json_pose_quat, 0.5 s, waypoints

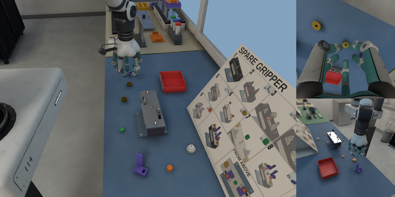R 320 488 78, 0 0 -100, 47 88 0, 36, tips 0 -26 146, 25 -8 147, 15 21 147, -16 21 147, -25 -8 147. Camera 364 -261 548, 4 77 -64, 100 -6 0
{"arm": {"position": [0.320, 0.488, 0.078], "rotation": [0.001, -0.241, -0.970, -0.001], "gripper": 0.036, "thumb": [0.000, -0.026, 0.146], "index": [0.025, -0.008, 0.147], "middle": [0.015, 0.021, 0.147], "ring": [-0.016, 0.021, 0.147], "little": [-0.025, -0.008, 0.147]}}

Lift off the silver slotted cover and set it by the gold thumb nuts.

{"arm": {"position": [0.320, 0.489, 0.093], "rotation": [0.002, -0.241, -0.970, 0.001], "gripper": 0.038, "index": [0.026, -0.008, 0.147], "middle": [0.016, 0.022, 0.147], "ring": [-0.016, 0.022, 0.147]}}
